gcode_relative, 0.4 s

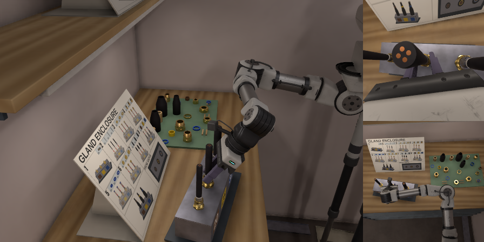R 672 408 119, 56 10 -82, 17 -98 0, 30. Base. Camera 563 1127 708, 22 -84 -49, -97 -24 -1

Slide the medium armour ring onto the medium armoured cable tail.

G91 G1 X0.0 Y0.0 Z-2.3 A0.0 B0.0 C0.0 S42.9
